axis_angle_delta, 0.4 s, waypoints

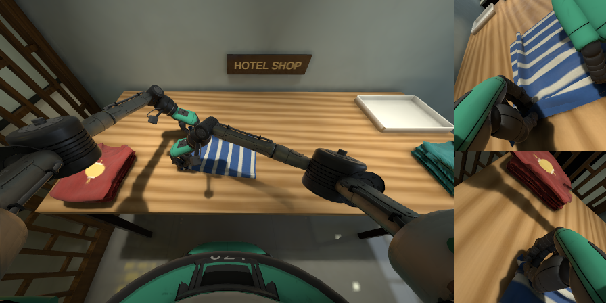R 432 166 816, 0 1 -100, 8 100 1, 0, tips 17 48 120, 21 60 125, 4 59 125, -13 54 122, -28 56 110. L 592 159 816, 0 -4 -100, 1 100 -4, 0, tips 17 -46 120, 20 -60 125, 4 -59 125, -13 -55 122, -27 -57 109. Base. Head 0 48. Camera 114 0 1326, 60 0 -80, 0 -100 0

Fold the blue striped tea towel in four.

right position: 0.0 -0.4 2.3; rotation: -0.76 0.56 -0.34 1.6; thumb: 0.2 1.6 -0.8; index: -0.1 -1.8 -0.7; middle: 0.1 -0.9 -0.4; ring: 0.0 -0.1 0.0; little: 0.0 0.0 0.0
left position: 0.0 -0.5 2.5; rotation: -0.97 0.09 0.21 1.2; thumb: 0.2 -1.8 -0.8; index: 0.0 1.7 -0.7; middle: 0.0 0.9 -0.4; ring: 0.0 0.2 0.0; little: 0.0 0.1 0.0
base: 0.0 0.0 0.0
